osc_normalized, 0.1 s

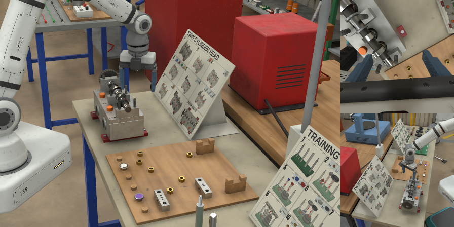R 259 444 179, -1 0 -100, 95 32 -1, 93. Base. Camera 1043 -884 871, -40 80 -46, 89 46 2

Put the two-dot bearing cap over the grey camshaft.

[0.131, -0.078, -0.018, 0.002, -0.008, -0.100, -0.69, 0.000, 0.000, 0.000]
